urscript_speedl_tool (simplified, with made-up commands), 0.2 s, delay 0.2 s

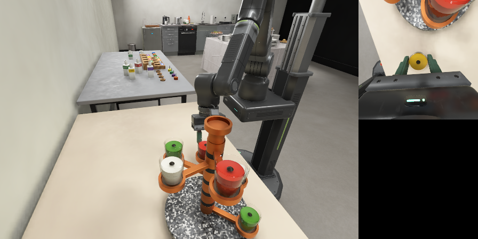R 106 423 515, 4 97 -26, -99 0 -15, 48. Camera 502, 0 51 86, 100 0 0

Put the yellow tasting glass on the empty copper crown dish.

speedl(in_tool([0.122, 0.021, -0.202, 0.00, 0.00, 0.00]), a=5)
rq_move(174)
